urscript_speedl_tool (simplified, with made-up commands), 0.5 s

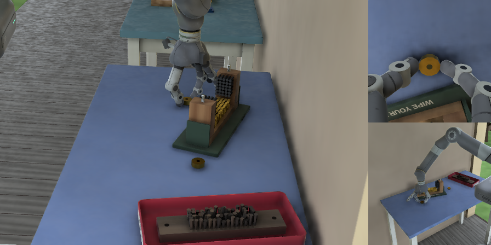R 35 704 1531, 0 100 0, 74 0 68, 30, tips 0 -28 176, 30 125 157, 0 25 178, -30 118 162. Camera 729, 2 46 89, 100 -4 0

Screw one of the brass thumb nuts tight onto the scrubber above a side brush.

speedl(in_tool([0.000, 0.000, -0.007, 0.00, 0.00, 0.00]), a=5)
rq_move(238)
set_thumb([0.000, 0.024, -0.010])
set_index([0.000, -0.015, 0.013])
set_middle([0.000, -0.040, -0.016])
set_ring([0.000, -0.017, 0.015])
